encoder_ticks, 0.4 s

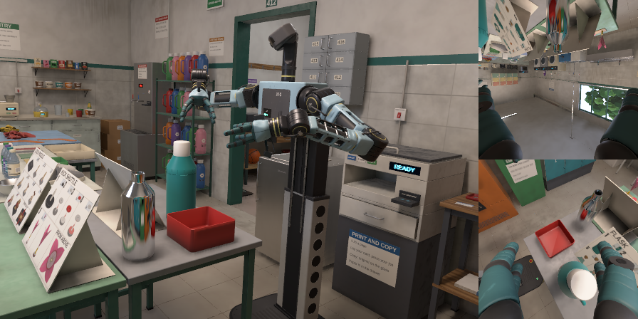R joints 70 61 -52 127 -86 73 -91, 436 -100 459, 28 56 -78, 90 -43 1, 112, tips 19 -66 131, 19 66 131, -19 66 131, -19 -66 131. L joints -15 59 22 117 107 -40 -131, 522 301 437, 75 -61 -24, 63 78 -1, 112, tips 19 94 113, 19 -94 113, -19 -94 113, -19 94 113. Torso joints 862. Base. Camera 1119 1309 590, -53 -83 -19, -85 53 5
2841,2737,1462,3488,1072,2881,1009,112,19,-66,131,19,66,131,-19,66,131,-19,-66,131,1873,2725,2300,3376,3265,1596,556,112,19,94,113,19,-94,113,-19,-94,113,-19,94,113,862,0,0,2048

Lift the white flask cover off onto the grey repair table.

3008,2838,1222,3477,1044,2888,1113,112,19,-66,131,19,66,131,-19,66,131,-19,-66,131,1873,2725,2299,3376,3265,1595,555,112,19,95,113,19,-95,112,-19,-95,112,-19,95,112,862,0,0,2048
